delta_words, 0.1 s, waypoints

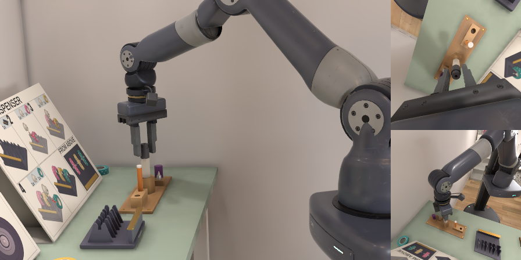R -138 406 1514, 0 100 0, -79 1 -62, 31. Camera 523, -1 23 97, 100 4 0

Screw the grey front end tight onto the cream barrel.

R right 0 tipaway 0
